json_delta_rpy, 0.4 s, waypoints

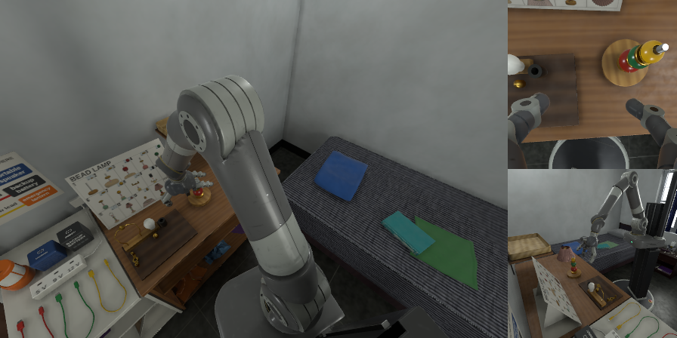R 596 193 956, 30 8 -95, 28 -96 0, 98, tips 0 -67 176, 30 124 157, 0 54 178, -30 124 157. Base. Camera 13 122 1649, 62 -29 -73, -43 -90 0

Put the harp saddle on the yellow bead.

{"arm": {"position": {"x": -34.5, "y": 83.7, "z": -37.8}, "rotation": {"roll": -0.5, "pitch": -0.8, "yaw": -1.9}, "grip": 0.42, "thumb": {"thumb_x": 0.0, "thumb_y": 14.3, "thumb_z": 0.0}, "index": {"index_x": 0.0, "index_y": 0.0, "index_z": -0.1}, "middle": {"middle_x": 0.0, "middle_y": -21.7, "middle_z": -17.7}, "ring": {"ring_x": 0.0, "ring_y": 0.5, "ring_z": -0.3}}, "base": {"forward": 0.1, "left": 0.0, "turn_left": 0.0}}
